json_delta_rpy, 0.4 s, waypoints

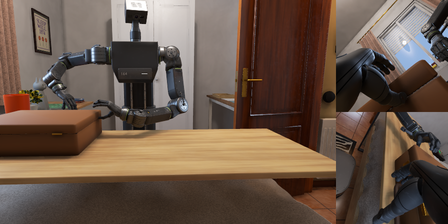R 192 -362 903, 0 0 -100, 42 91 0, 80, tips 13 -7 104, 18 86 105, 3 86 106, -11 86 102, -23 84 88. L 357 -162 919, 0 -94 -34, 0 34 -94, 48, tips 14 -10 104, 18 -71 106, 3 -71 105, -10 -71 102, -23 -73 92. Base. Camera 1470 127 1090, -99 4 -15, 5 100 0

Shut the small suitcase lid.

{"right": {"position": {"x": 0.2, "y": -0.2, "z": 0.0}, "thumb": {"thumb_x": 0.1, "thumb_y": 0.3, "thumb_z": 0.0}, "index": {"index_x": 0.2, "index_y": -0.6, "index_z": 0.3}, "ring": {"ring_x": 0.1, "ring_y": -0.3, "ring_z": 0.0}, "little": {"little_x": -0.5, "little_y": 0.2, "little_z": 0.0}}, "left": {"position": {"x": -0.3, "y": -0.2, "z": 1.2}, "rotation": {"roll": 0.2, "pitch": 0.0, "yaw": 0.0}, "grip": 0.76, "thumb": {"thumb_x": -0.9, "thumb_y": 12.8, "thumb_z": -1.0}, "index": {"index_x": 0.0, "index_y": 0.1, "index_z": 0.0}, "middle": {"middle_x": 0.0, "middle_y": 0.2, "middle_z": 0.0}, "ring": {"ring_x": 0.0, "ring_y": 0.2, "ring_z": 0.0}, "little": {"little_x": -0.1, "little_y": 0.1, "little_z": 0.0}}, "base": {"forward": 0.0, "left": -0.2, "turn_left": 0.0}}
